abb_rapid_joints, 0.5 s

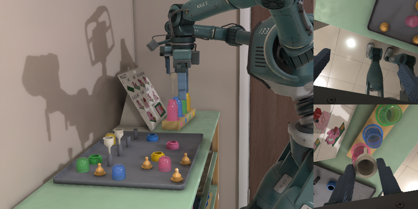R joints 101 70 -91 68 -89 99 -127, 468 -543 268, 1 1 -100, -82 -57 -1, 36. L joints -31 123 39 121 116 -79 48, 367 273 294, 0 0 -100, 0 -100 0, 110. Torso joints 388. Base. Camera 300 1373 468, 13 -97 -19, -99 -12 -3
T_ROB_R: MoveAbsJ [100.8,70.2,-91.3,68.2,-89.4,99.2,-126.5], vmax, fine, tool0;
T_ROB_R: g_MoveTo 35.6;
T_ROB_L: MoveAbsJ [-30.6,123.2,39.2,121.2,116.2,-78.9,48.1], vmax, fine, tool0;
T_ROB_L: g_MoveTo 110.0;
Set_torso [388.5];
Set_base [0.0,0.0,0.0];

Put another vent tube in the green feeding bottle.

T_ROB_R: MoveAbsJ [100.4,73.0,-90.5,54.6,-93.1,99.3,-142.8], vmax, fine, tool0;
T_ROB_R: g_MoveTo 33.4;
Set_base [0.0,0.1,0.0];
